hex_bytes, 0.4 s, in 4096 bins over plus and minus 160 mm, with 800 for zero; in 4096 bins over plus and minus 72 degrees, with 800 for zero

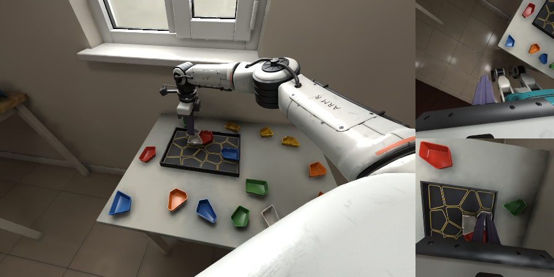R -74 482 513, 0 100 0, 18 0 98, 6. L -382 195 7, 0 100 0, 88 0 47, 0. Base. Head -28 46. Camera 515, 0 72 70, 100 0 0

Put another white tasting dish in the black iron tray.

800800800800800800FE3800800800800800800FF6800800800800800
